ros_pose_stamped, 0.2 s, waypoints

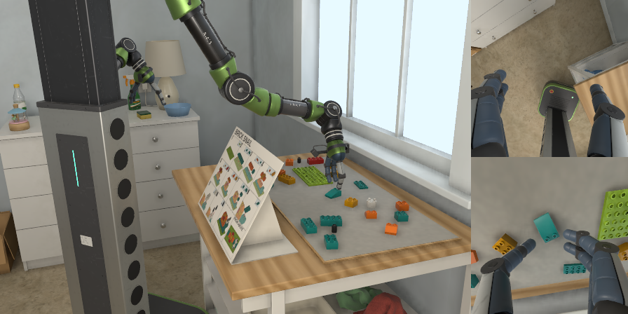R 371 -637 61, 6 -1 -100, 80 59 4, 43, tips 0 -30 145, 12 29 146, -12 30 146. L 475 221 281, 19 10 -98, 19 -98 -6, 126, tips 0 75 145, 12 -74 147, -12 -74 147. Base. Camera -1102 -1009 634, 85 44 -30, 45 -89 -4
right_pose: {position: {x: 0.3707, y: -0.6375, z: 0.0611}, orientation: {x: 0.451, y: 0.892, z: 0.009, w: 0.032}}
right_gripper: {position: 0.0429}
right_thumb: {thumb_x: 0.0000, thumb_y: -0.0304, thumb_z: 0.1451}
right_index: {index_x: 0.0115, index_y: 0.0294, index_z: 0.1462}
right_middle: {middle_x: -0.0115, middle_y: 0.0298, middle_z: 0.1464}
left_pose: {position: {x: 0.4748, y: 0.2211, z: 0.2808}, orientation: {x: -0.990, y: -0.092, z: -0.098, w: 0.039}}
left_gripper: {position: 0.1261}
left_thumb: {thumb_x: 0.0000, thumb_y: 0.0751, thumb_z: 0.1454}
left_index: {index_x: 0.0115, index_y: -0.0741, index_z: 0.1465}
left_middle: {middle_x: -0.0115, middle_y: -0.0741, middle_z: 0.1465}
base: {forward: 0.0000, left: 0.0000, turn_left: 0.000}

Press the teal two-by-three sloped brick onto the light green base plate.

right_pose: {position: {x: 0.3701, y: -0.6372, z: 0.0628}, orientation: {x: 0.673, y: 0.739, z: 0.006, w: 0.025}}
right_gripper: {position: 0.0437}
right_thumb: {thumb_x: 0.0000, thumb_y: -0.0304, thumb_z: 0.1452}
right_index: {index_x: 0.0115, index_y: 0.0296, index_z: 0.1462}
right_middle: {middle_x: -0.0115, middle_y: 0.0301, middle_z: 0.1463}
left_pose: {position: {x: 0.4755, y: 0.2205, z: 0.2806}, orientation: {x: -0.990, y: -0.092, z: -0.098, w: 0.039}}
base: {forward: -0.0001, left: 0.0000, turn_left: 0.000}
